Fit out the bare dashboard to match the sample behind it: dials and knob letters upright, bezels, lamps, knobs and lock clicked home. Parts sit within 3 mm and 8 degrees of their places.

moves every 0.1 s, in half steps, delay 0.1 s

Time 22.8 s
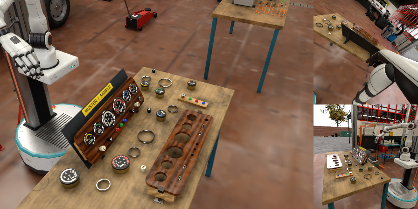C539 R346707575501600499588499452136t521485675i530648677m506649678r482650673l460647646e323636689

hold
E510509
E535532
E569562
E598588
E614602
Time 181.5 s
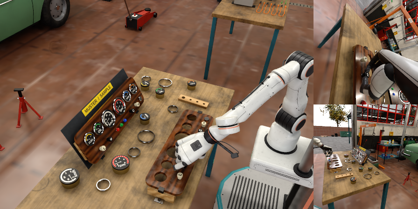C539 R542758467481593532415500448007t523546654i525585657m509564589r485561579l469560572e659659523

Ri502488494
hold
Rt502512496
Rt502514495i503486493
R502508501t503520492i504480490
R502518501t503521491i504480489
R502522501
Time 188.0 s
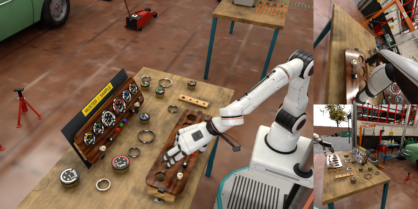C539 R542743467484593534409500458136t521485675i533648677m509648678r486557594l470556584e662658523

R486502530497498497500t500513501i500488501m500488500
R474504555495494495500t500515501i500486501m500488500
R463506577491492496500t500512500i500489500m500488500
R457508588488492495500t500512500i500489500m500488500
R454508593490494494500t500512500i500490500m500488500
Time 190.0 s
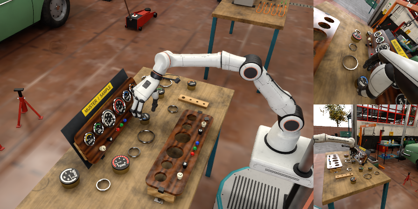C539 R495754554500600501425501433072t521520676i533613679m509613677r486557593l470555584e617684553

R492500516
hold
hold
hold
R502498501
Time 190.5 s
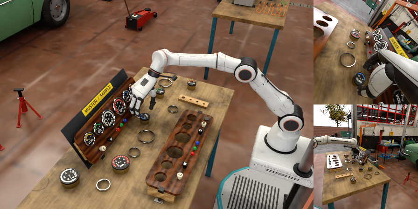C539 R494754556500600500425500433072t521520676i533613679m509613677r486557593l470555584e615686555

hold
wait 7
R506516499
R507536496500498500500
R505542497
R504536501
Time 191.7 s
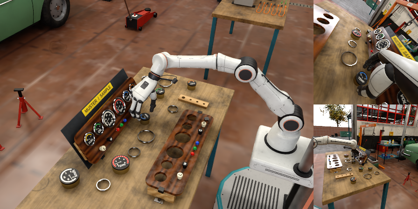C539 R495761555500600500426500433072t521520676i533613679m509613677r486557593l470556584e615687555

R504518501
R502504501
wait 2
Rt500505500i500494499m500496500
hold
Rt500505500i500494499m500496500
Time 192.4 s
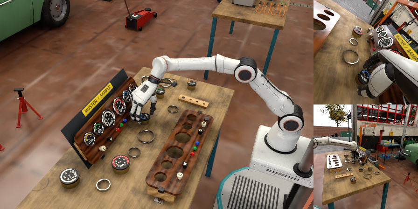C539 R495763555500600500426500433067t521522677i533610678m509611677r486557593l470555584e615687555

Rt500504500i500496500m500496500
Rt500504500i500496500m500496500
Rt500504500i500496500m500496500
Rt500504500i500496500m500496500
Rt500504500i500496500m500496500
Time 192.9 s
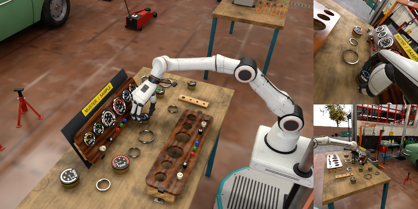C539 R495763555500600500426500433054t521528677i533603678m509605677r486557593l470555584e615687555

Rt500499500i500496500m500496500
Rt500501500i500501500m500501500
Rt501514498i500495499m500495499r500500498l500500498
Rt502529494i499490498m500490497r500500496l501500496
Rt503536490i498483496m499483495r500500496l501501496
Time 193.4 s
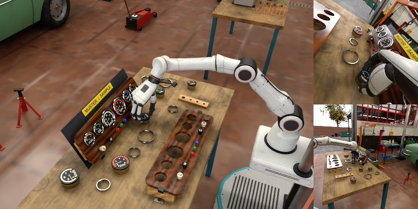C539 R495763555500600500426500433050t522531677i534601678m509602678r486557592l470556583e615687555

Ri498482496r500500496l501501496
Rt503534490i498480495m499481494r500500496l501501496
Rr500501496
Rr500501496l500501497
Rr500501496l500501497
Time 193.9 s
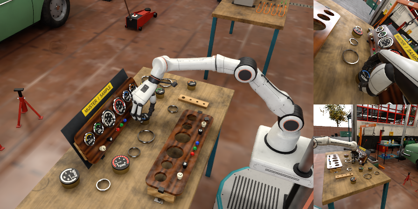C539 R495763555500600500426500433047t522532676i534600678m508601677r486557586l470557577e615687555

hold
Rr499501497l500501497
hold
Rt502535490r499502498l500501498
hold
hold
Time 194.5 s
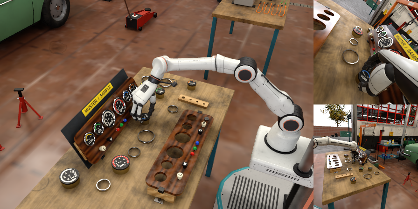C539 R495763555500600500426500433047t521532677i534600678m508601677r486559581l469559573e615687555

R510470498r500502499
R518448496500502500500
R534444488500514500500
R549460482500528500500
R564466477502534500500
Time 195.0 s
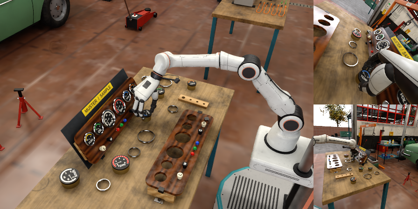C539 R500755553500600499421500439047t521532676i534600678m508601677r486561580l469559572e625676551

R572474475502534500500
R574476472500534500500
R576476472500536500500
R576474472502536500500
R576476472502534500500
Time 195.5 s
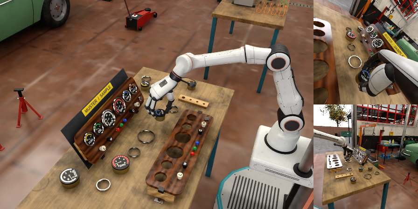C539 R519748546499600499405499470047t521532676i534600678m508601677r486561580l469559572e651660542

R576476472501534498500
R576476474501536498500
R574474472501536498500
R574476472501534498500
R566484476503532497500
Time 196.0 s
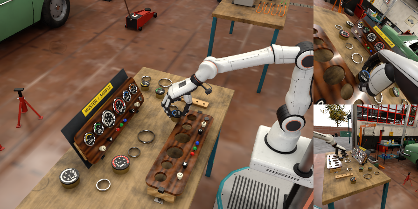C539 R540743538499600499400499504047t521532676i534600678m508601677r486561580l469559572e677655537

R555496481503530497500
R534516488501518496500
R519530493
R508524498
hold
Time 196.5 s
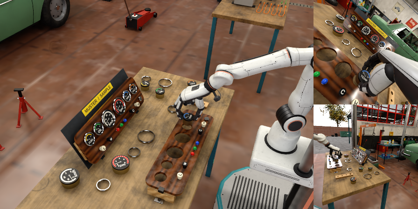C539 R551746535500600500402500522047t521532676i534600678m508601677r486561580l469559572e684655537

hold
hold
hold
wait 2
R500500502
hold
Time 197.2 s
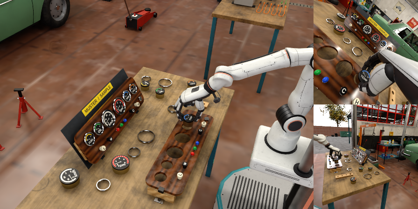C539 R551746535500600500402500522047t521532676i534600678m508601677r486561580l469559572e684655537

hold
hold
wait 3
R500508500500502502500
R500518498500504502500
R501520498
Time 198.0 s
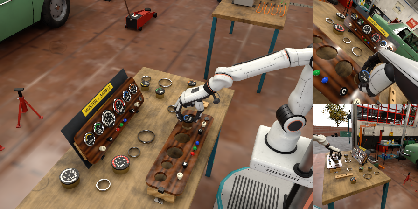C539 R551749534500600500403500523047t521532676i534600678m508601677r486561580l469559572e683655537

R502516500
R502510501
hold
hold
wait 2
R502506500
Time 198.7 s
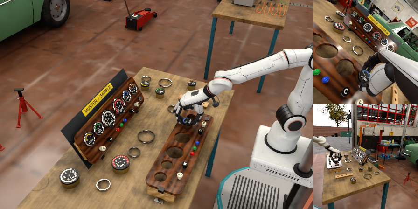C539 R550752534500600500403500523047t521532676i534600678m508601677r486561580l469559572e682655537

R502516500
R502518501
R502516501
hold
Rt504535490i496480495m501482494
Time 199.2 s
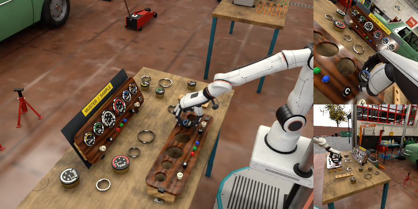C539 R550756534500600500403500523047t521532676i534600678m508601677r486561580l469559572e681655537

hold
hold
hold
R502500500t502518496i499490498m500491497
Rt499500500i500499500m500499500
Rt500499500i500501500m500501500
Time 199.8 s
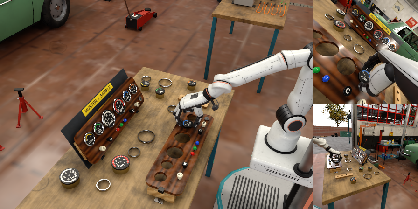C539 R550756534500600500403500523049t521531677i533601678m509602678r486561580l469559572e681655537

R502498501t500499500i500502500m500501500
Rt501499500i500502500m500502500
Rt500498500i500502500m500502500
Rt500494500i500505500m500505500r500499502l501498504
Rt500496500i500504500m500504500r500497509l500498504
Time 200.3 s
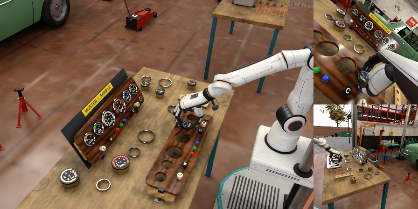C539 R550756534500600500403500523056t521528677i534605678m509606678r486561580l469559573e681655537

Rm500501500r500499507l501498508
Rr500499504l501499506
Rr500500503l500500504
Rr500500503l500500502
Rr500500503l500500502
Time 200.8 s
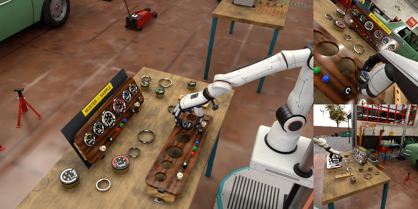C539 R550756534500600500403500523061t521525677i534607678m509607678r486558589l469556581e681655537

Rr500500503l501499503
Rl501500502
R502486501t500495500i500506500m500506500r500499502l501499502
R501464506
R504454528500506500500t500495500r500499501
R510466561500514498500r500499501
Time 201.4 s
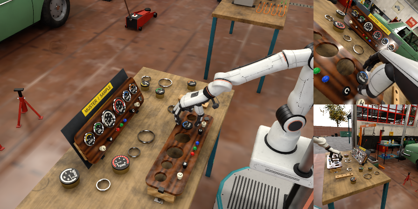C539 R551751535500600500403500524070t521521677i534612678m509613678r486558593l470555585e683655537

R516484587500518498500
R517498599500520500500
R517504601500522500500
R517506601502522500500
R517506601504522499500
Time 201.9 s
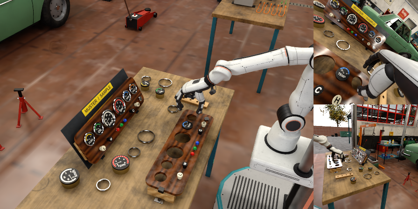C539 R554748560500600499409501541072t521520677i534613678m509613678r486557594l470555585e684655536

R518506603504522499500
R517506601502522500500
R517506601502522500500
R517506601504522501500
R518506603504522501500
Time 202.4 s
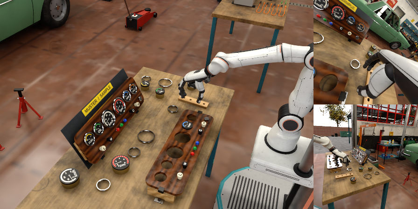C539 R559750588500600498419501559072t521520677i534613678m509613678r486557594l470555585e679655537

R518508603502522500500
R517506601504522499500
R517506601504522499500
R517506601504522499500
R517506601504520499500
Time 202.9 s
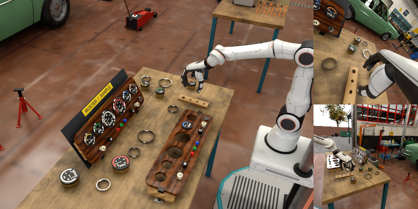C539 R563752616500600499433501574072t521520677i534613678m509613678r486557594l470555585e671656543

R517506601504520501500
R514506587502518501500
R511504563502514500500
R507502539504510499500
R504500516
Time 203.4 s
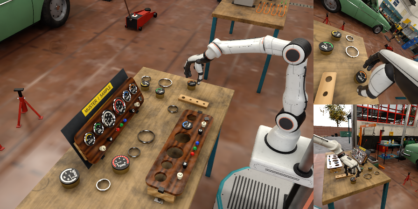C539 R566754638500600498446501584072t521520677i534613678m509613678r486557594l470555585e664658551

R500498502
hold
hold
hold
hold
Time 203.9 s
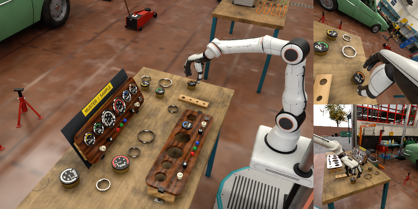C539 R566754639500600500447500585072t521520677i534613678m509613678r486557594l470555585e664658551

R501498498
hold
hold
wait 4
R495518497
R491538496
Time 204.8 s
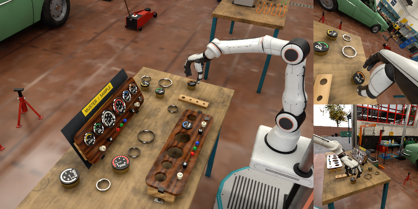C539 R566754639500600500447500585072t521520677i534613678m509613678r486557594l470555585e663658551

R493544497
R498536499
R502520500
hold
R502498500
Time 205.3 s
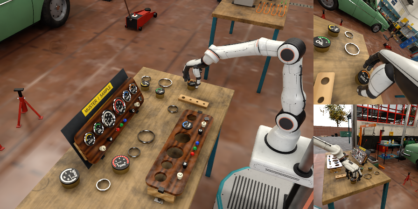C539 R565763639500600500447500585072t521520677i534613678m509613678r486557594l470555585e660659553

hold
hold
Rt500506500i500495500m500495500
hold
Ri500495500m500495500
Rt500504500i500495500m500495500
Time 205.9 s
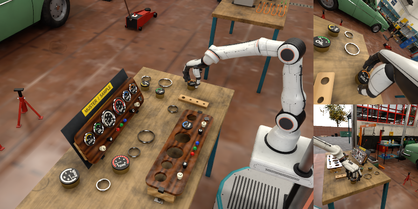C539 R565763639500600500447500585062t521525677i534608678m509608678r486557594l470555585e660659553

Rt500504500i500495500m500495500
Rt500504500i500495500m500495500
Rt500504500i500495500m500495500
Rt500504500i500495500m500495500
Rt500499500i500495500m499500500
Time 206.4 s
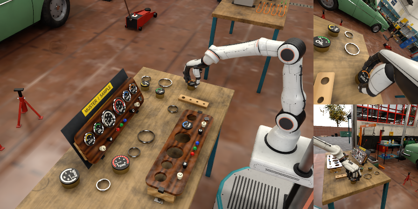C539 R565763639500600500447500585051t521529677i534601678m509602678r486557594l470555585e660659553

Rt501507499i500497500m500497499r500500499l500500499
Rt502521496i499492498m499491497r500501496l500501497
Rt503535491i498486496m500485495r500500496l501501496
Rt503537489i498483495m499483494r500500496l501501496
Rt503537489i498481495m500482494r500500496l501501496
Rt503536490r500500496
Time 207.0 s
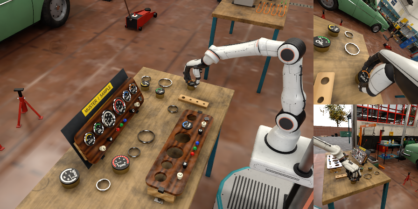C539 R565763639500600500447500585047t522532676i534600678m509601678r486557589l470556580e660659553

Rm500481494r500501496l501501497
Rr500501496l500501497
R501484494
R501458485m499482494r499501496l500501497
R498446464500492500500
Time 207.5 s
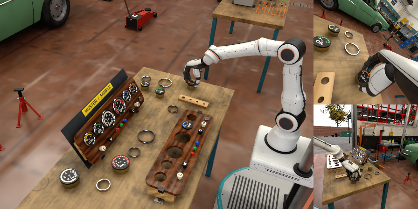C539 R565761638500600500447500585047t522532677i534600678m509601678r486558583l470558576e662658551

R495452427500480500500r499501497l500501497
R494466403500472500500
R491472393500470500500r500502499
R491478391498472499500
R491480391496472499500
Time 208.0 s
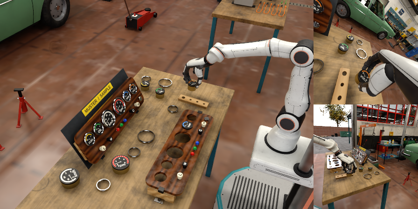C539 R563751615500600502430499572047t522532677i534600678m509601678r486560580l469559573e674656540

R493480391496470501500
R493478391496470501500
R491478391496470499500
R491480391496472499500
R491480391498472499500
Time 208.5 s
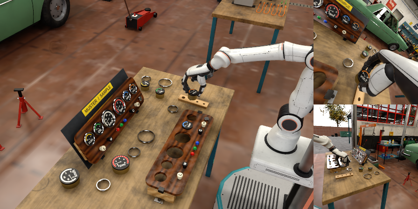C539 R560745585500600501413499550047t522532677i534600678m509601678r486560580l469559572e685656535

R491478393498470500500
R491482393496470501500
R492488395496470499500
R492504415496476499500
R497526451
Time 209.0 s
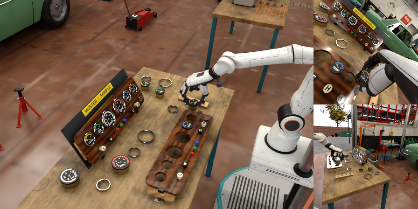C539 R558741556500600502403500525047t522532677i534600678m509601678r486560580l469559572e691656535

R499532480496496501500
R501516494496498501500
hold
hold
hold
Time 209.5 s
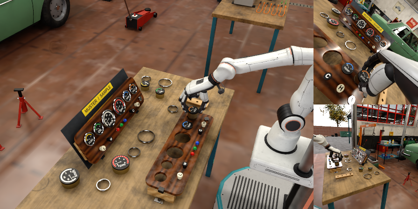C539 R558746552500600500402500521047t522532677i534600678m509601678r486560580l469559572e690656535

hold
R499498502
hold
hold
hold
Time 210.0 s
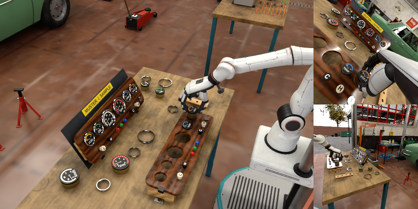C539 R558746552500600500402500521047t522532677i534600678m509601678r486560580l469559572e690656535

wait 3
R502506501
R502514501
R502516500
R502512500
R502512500
R502512501
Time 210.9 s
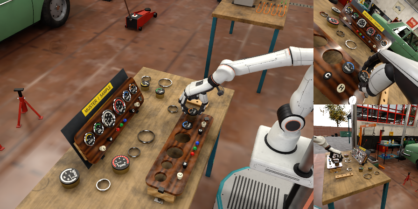C539 R558750552500600500402500521047t522532677i534600678m509601678r486560580l469559572e689656535

hold
R502506500
hold
hold
hold
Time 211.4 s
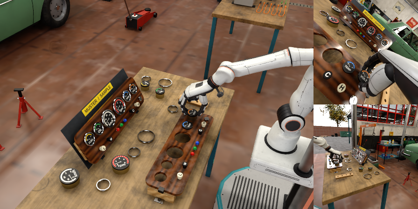C539 R558751552500600500402500521047t521532677i534600678m509601678r486560580l469559572e688656535

R502508500
R502518500
R502520501
R502518501
hold
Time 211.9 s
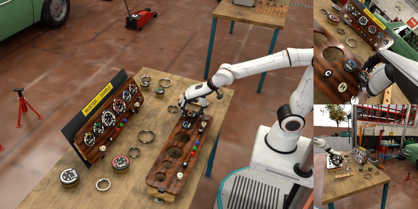C539 R558755552500600500402500521047t521532677i534600678m509601678r486560580l469559572e687656536

R502502500
hold
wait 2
Rt501519496i498490498m500491498
Rt499500500i500499500m500499500
Rt500499500i500501500m500501500
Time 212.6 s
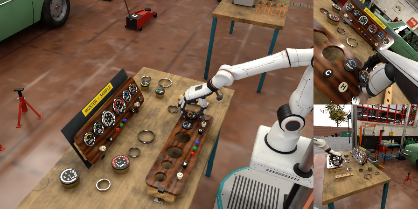C539 R557756552500600500402500521049t521531677i534600678m509602678r486560580l469559572e687656536

Rt500499500i500502500m500501500
Rt501499500i500502500m500502500
Rt500498500i500502500m500502500
Rt500495500i500505500m500505500r500499502l500500503
Rt500496500i500504500m500503500r500497509l500499505
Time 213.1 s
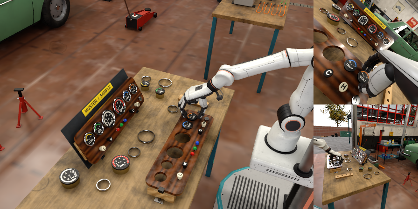C539 R558756552500600500402500521056t521528677i534604678m509605678r486560580l469559573e687656536

Rt500498500l501496506
Ri499500500r500499505l501497507
Rr500500503l500500504
Rr500500503l500501504
Rl501500503
